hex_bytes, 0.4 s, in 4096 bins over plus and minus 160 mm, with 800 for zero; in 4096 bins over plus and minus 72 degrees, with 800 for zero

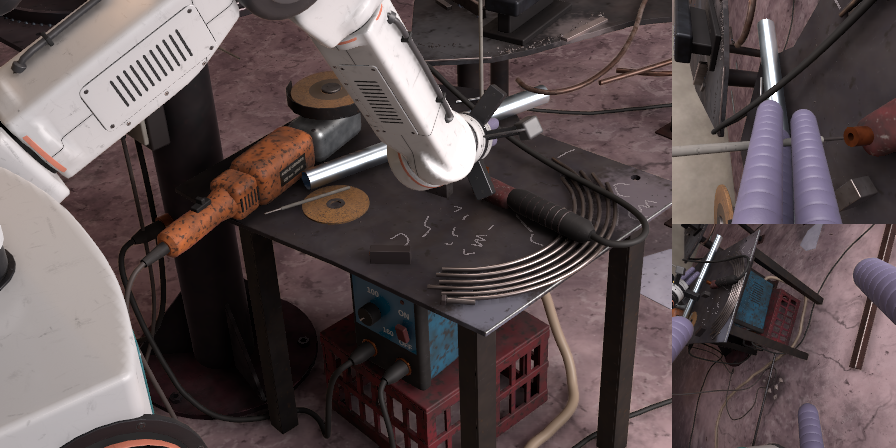R 431 640 621, 3 44 90, 100 2 -5, 116. L 140 779 1326, 35 42 84, 32 79 -53, 9. Camera 1377, -5 57 82, 100 8 0

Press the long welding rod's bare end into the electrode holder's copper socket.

8008008018008008000007AC88E84B800800800FF7
